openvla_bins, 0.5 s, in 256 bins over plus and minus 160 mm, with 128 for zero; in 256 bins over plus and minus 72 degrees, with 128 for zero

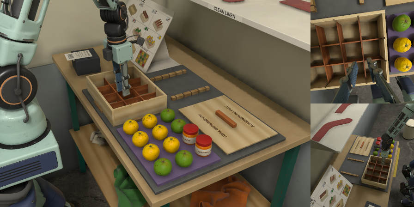R -117 -57 1188, 5 82 56, 59 43 -68, 30. Base. Camera 700, 0 -84 -54

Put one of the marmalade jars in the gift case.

201 152 58 126 109 117 104 128 128 128
